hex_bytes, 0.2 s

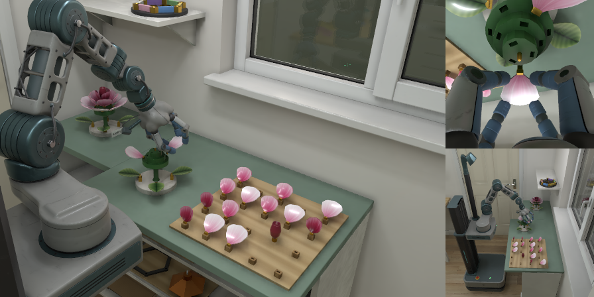R -124 627 1225, 46 85 25, 20 -37 91, 50, tips 0 -33 158, 34 0 157, 0 36 157, -36 0 157. Base. Camera 771, 2 47 88, 100 -4 0

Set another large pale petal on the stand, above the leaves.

8207D68188077E77F4C79800800800800800800800800800800800800800800800
